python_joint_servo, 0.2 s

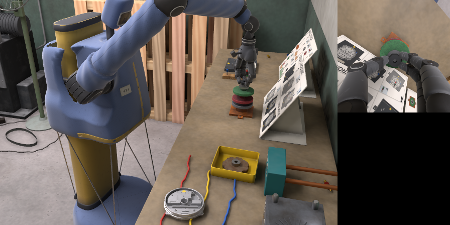R joints 136 -1 -110 93 -67 44 49, 653 215 165, 0 0 -100, -72 70 0, 25, tips 0 -24 176, 15 23 177, -15 24 177. Torso joints 454. Base. Camera 1079 -1311 820, -42 77 -47, 88 48 -1
arm.servo_j([2.370, -0.014, -1.918, 1.622, -1.166, 0.775, 0.853])
arm.gripper.move(0.025)
arm.move_thumb(0.000, -0.024, 0.176)
arm.move_index(0.015, 0.023, 0.177)
arm.move_middle(-0.015, 0.024, 0.177)
torso.move(0.454)
base.move(0.000, 0.000, 0.000)

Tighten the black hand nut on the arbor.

arm.servo_j([2.325, -0.002, -1.859, 1.613, -1.249, 0.739, 1.224])
arm.gripper.move(0.010)
arm.move_thumb(0.000, -0.009, 0.169)
arm.move_index(0.015, 0.010, 0.173)
arm.move_middle(-0.015, 0.011, 0.173)
